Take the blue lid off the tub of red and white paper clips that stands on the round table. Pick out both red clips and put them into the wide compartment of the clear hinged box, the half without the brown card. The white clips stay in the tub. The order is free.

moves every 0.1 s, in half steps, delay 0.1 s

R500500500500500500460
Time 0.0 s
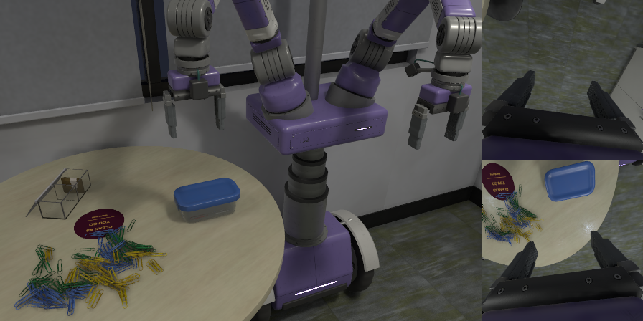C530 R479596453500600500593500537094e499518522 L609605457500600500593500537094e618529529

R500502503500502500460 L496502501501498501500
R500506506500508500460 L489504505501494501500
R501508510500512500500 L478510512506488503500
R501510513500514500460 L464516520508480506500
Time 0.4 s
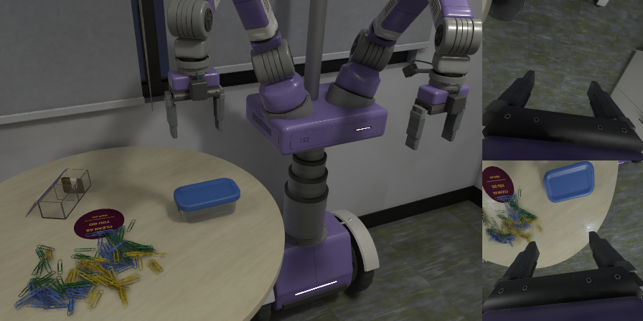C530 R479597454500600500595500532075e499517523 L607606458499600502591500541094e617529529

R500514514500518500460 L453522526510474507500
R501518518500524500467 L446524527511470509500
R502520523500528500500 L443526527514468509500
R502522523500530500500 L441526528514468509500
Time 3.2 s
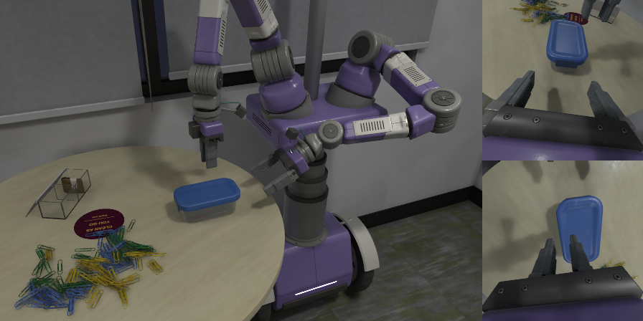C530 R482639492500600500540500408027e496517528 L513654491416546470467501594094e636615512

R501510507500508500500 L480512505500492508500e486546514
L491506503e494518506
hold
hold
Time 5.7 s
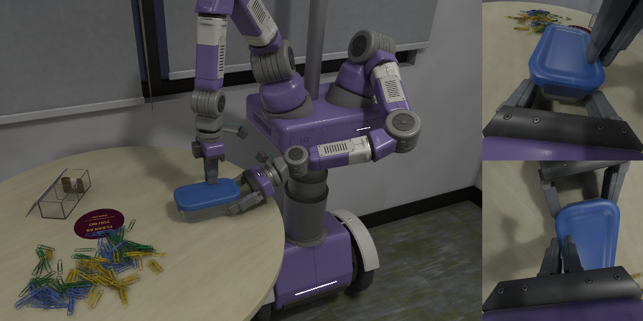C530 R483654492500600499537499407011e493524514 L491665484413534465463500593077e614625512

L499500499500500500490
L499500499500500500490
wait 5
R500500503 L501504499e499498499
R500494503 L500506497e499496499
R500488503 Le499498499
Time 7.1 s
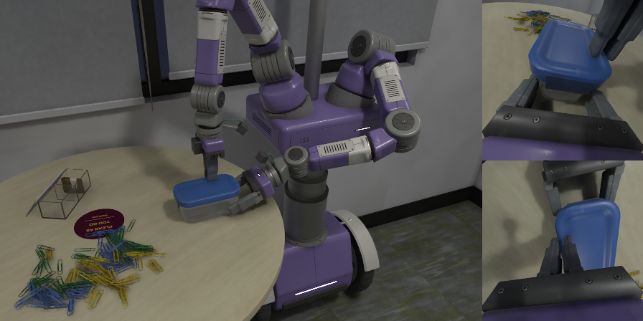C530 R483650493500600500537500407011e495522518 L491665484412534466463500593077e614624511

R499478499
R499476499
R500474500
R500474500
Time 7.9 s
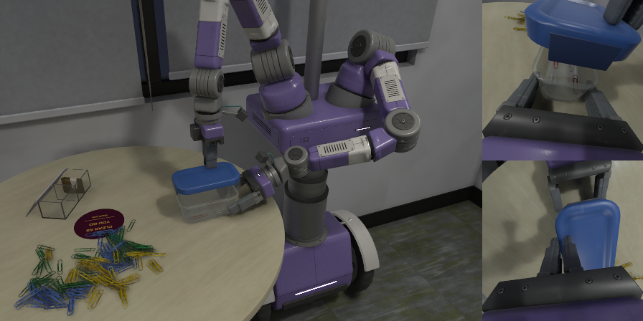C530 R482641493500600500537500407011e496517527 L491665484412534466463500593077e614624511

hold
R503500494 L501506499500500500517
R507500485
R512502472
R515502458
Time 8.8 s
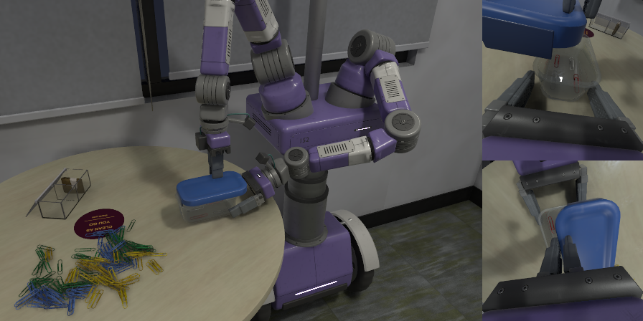C530 R489642478500600500537500407011e499521516 L491665484412534466463500593094e615625512

R527516430 L542494515e538480497
R524530438 L559490521
R515550461 L573478522503500497500
R508564482 L582464516503500494500
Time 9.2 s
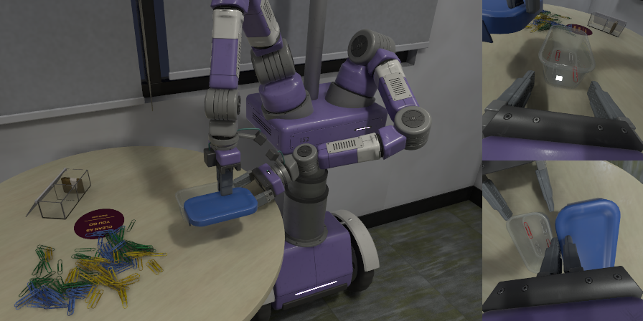C530 R494647463500600501537501407011e502527503 L502664488413534466463500593094e627620512

R502564496 L582452511502500493500
R500554500 L578448506503500492500
R500538500 L571450505504500493500
R500526500 L559456504503500494500
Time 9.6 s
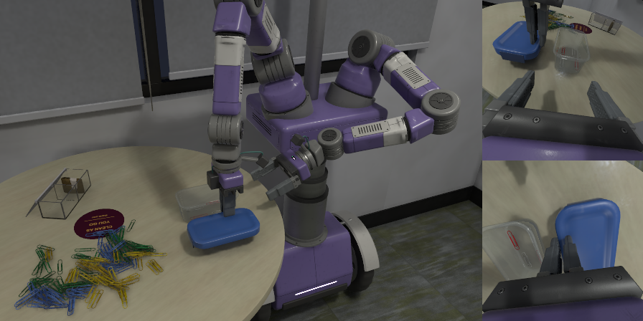C530 R495660462500600500537500407011e502535495 L520653490415540466463500593094e642603512

R499518501 L541468502
R499514501500500500512 L523482501500502497500
R500508500 L510492499
hold
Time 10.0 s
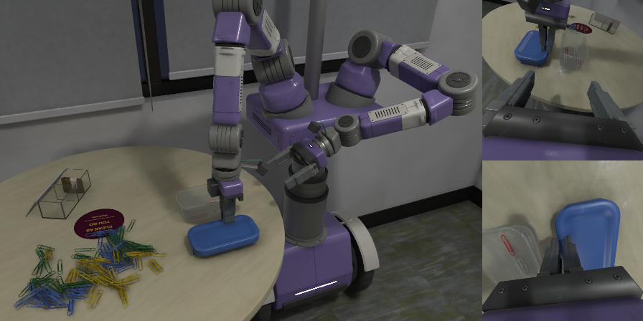C530 R494664462500600500537500407011e501537493 L528647491416542467463500593094e647595513

hold
R500500500 L500500500
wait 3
R500498500
R500490500
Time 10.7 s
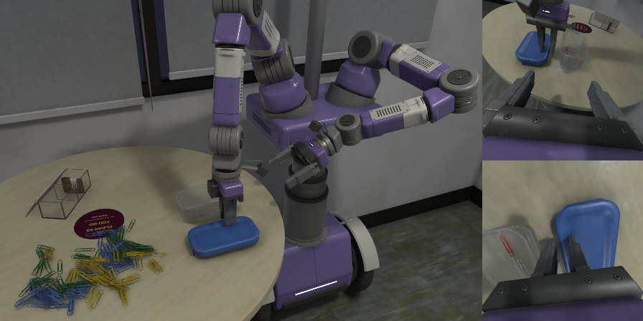C530 R495664462500600500537500407023e501537493 L528647491416542467463500593094e647595513

R500480500
R500460500
R497442503500500500477
R488430511
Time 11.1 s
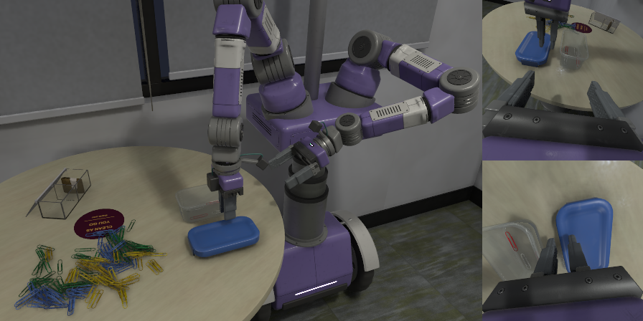C530 R494655462500600500537500407023e502531499 L528647491416542467463500593094e647595513

R475430523
R457454541
R442484555
R442500555
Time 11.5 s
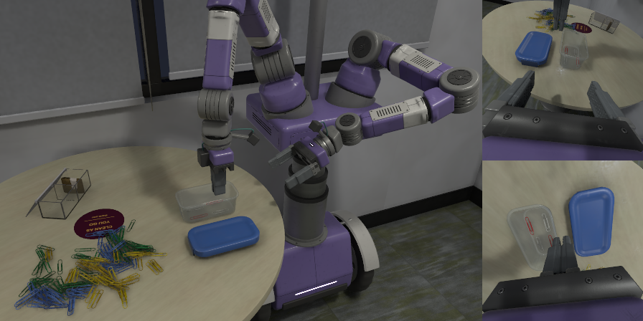C530 R486645471500600500537500407000e498524510 L528647491416542467463500593094e647595513

R451504547
R467504532
R481502518
R491502508
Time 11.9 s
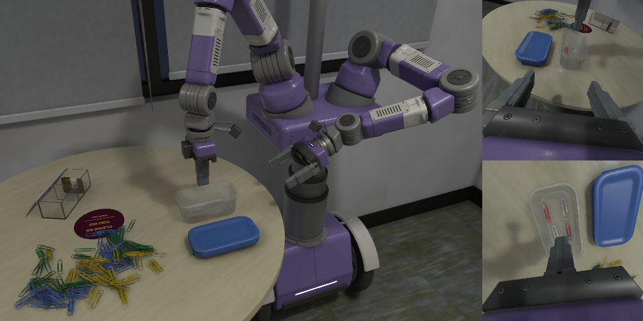C530 R478646478500600500537500407000e495523514 L528647491416542467463500593094e647595513

hold
R500500500
hold
hold
R499508496
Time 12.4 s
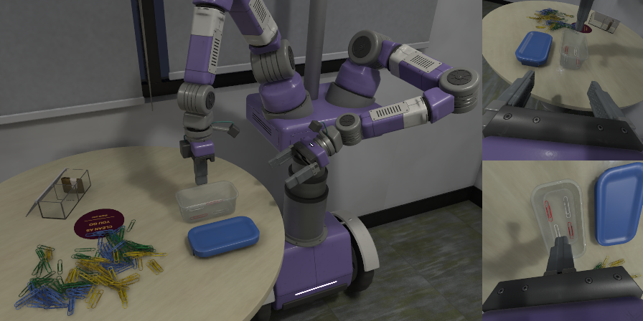C530 R477646479500600500537500407000e494523514 L528647491416542467463500593094e647595513

R496518493
R495534486500498500500
R493550481
R493562479500498500500
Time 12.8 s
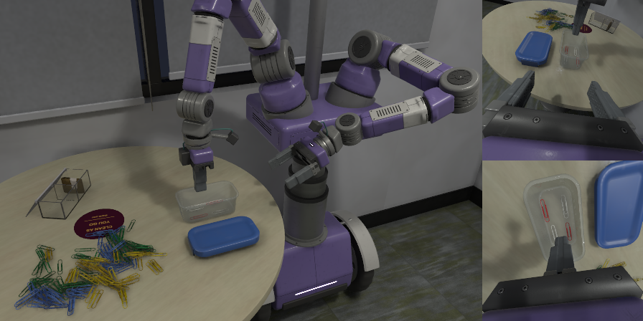C530 R476653476500600500538500407000e493529508 L528647491416542467463500593094e647595513

R493568479
R496560487500498500500
R497546497
R499532499
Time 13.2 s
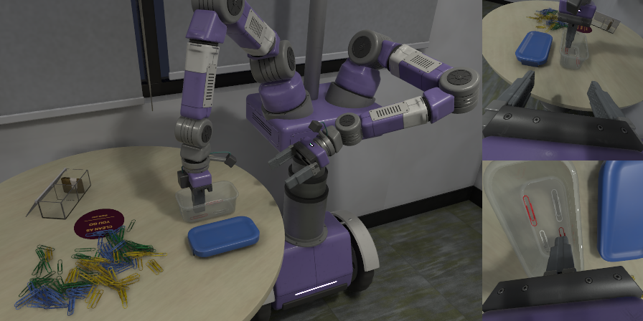C530 R475666473500600501539501408000e490539499 L528647491416542467463500593094e647595513

R500522500
R500510503
R500504506
R501506510500500500500
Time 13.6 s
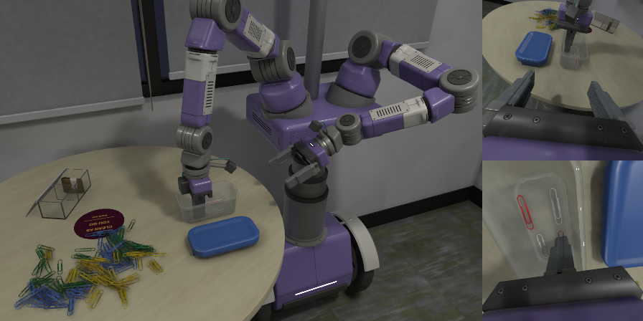C530 R475668473500600500539500408000e489540498 L528647491416542467463500593094e647595513

R502506514
R502506517
R501504513
R500498508
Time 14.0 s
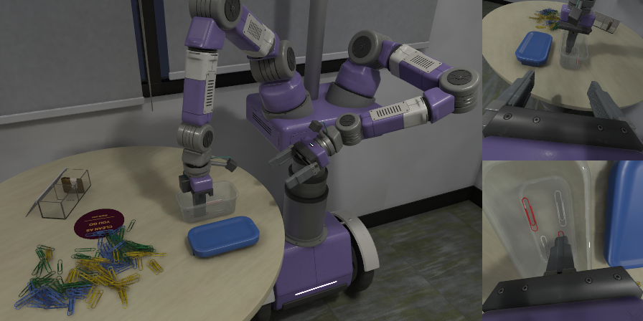C530 R476668475500600499539500408000e489540498 L528647491416542467463500593094e647595513

R500490506501500499517
R500486500500500500500
R500490500
hold
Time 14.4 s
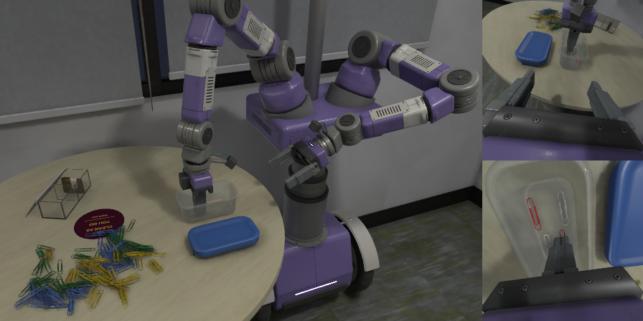C530 R476666476500600500539500408016e489538500 L528647491416542467463500593094e647595513

hold
hold
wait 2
R500508497
R499518496500502500500
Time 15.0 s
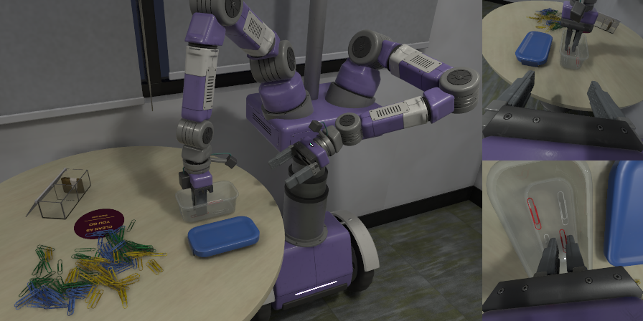C530 R476667475500600500539500408017e489539499 L528647491416542467463500593094e647595513

R499518499
R499512501
R500510500
hold
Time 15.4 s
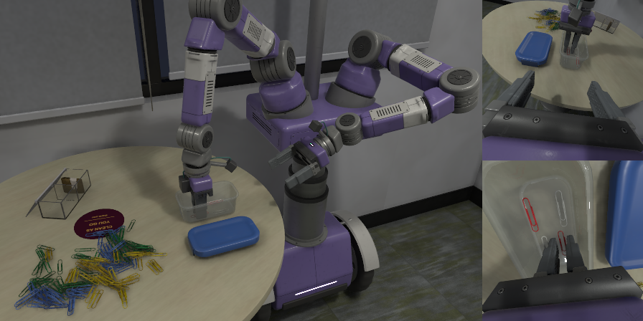C530 R475669475500600500538500408017e489540498 L528647491416542467463500593094e647595513

hold
R500512500500500500483
hold
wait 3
R500512500
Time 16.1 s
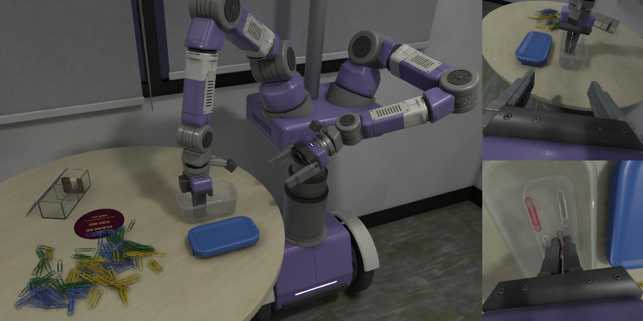C530 R475668475500600500538500408007e489540498 L528647491416542467463500593094e647595513

R500502500
hold
hold
hold
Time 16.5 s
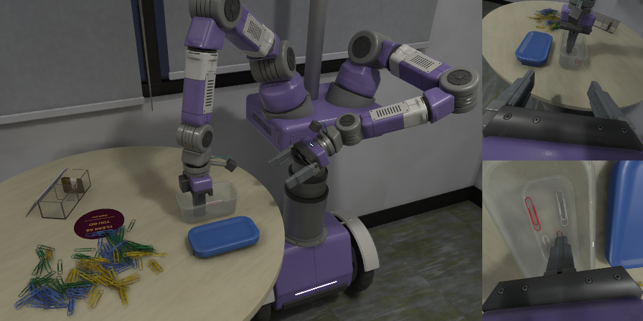C530 R475668475500600500538500408000e489540498 L528647491416542467463500593094e647595513

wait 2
R500502500
R500500500
R500498500
R500494500500500500517
R500488500
R500486500
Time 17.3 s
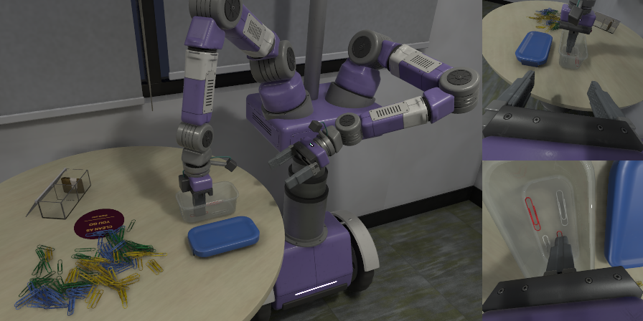C530 R475668475500600500538500408000e489539499 L528647491416542467463500593094e647595513

R500492500
hold
hold
hold
hold
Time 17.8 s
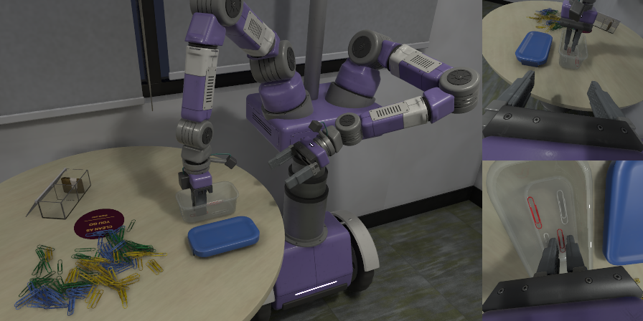C530 R475666475500600500538500408017e490538499 L528647491416542467463500593094e647595513

R500502500500502500500
R499504501500504500500
R499506501500506500500
R499508501500506500500
R499510501
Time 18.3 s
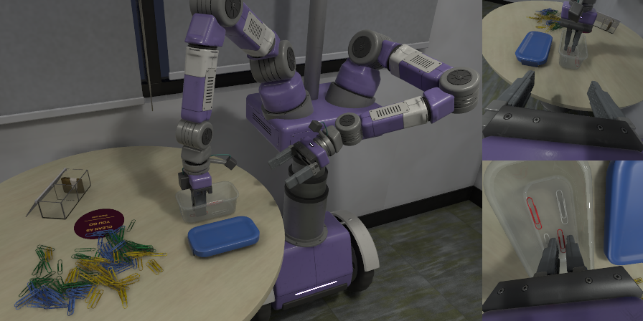C530 R475667475500600500535500406017e489539499 L528647491416542467463500593094e647595513

R499510501
R500510500
R500510500
R500510500
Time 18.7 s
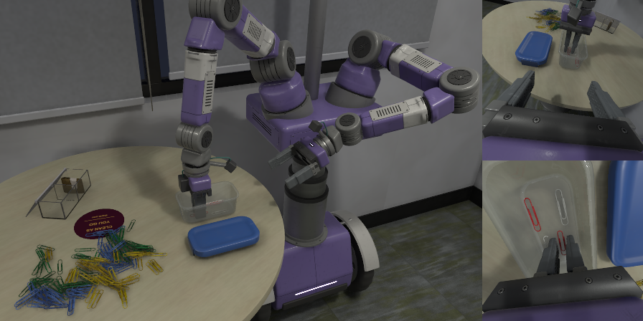C530 R475669475500600500534500406017e489540498 L528647491416542467463500593094e647595513

R500512500
hold
R500512500501500499483
hold
hold
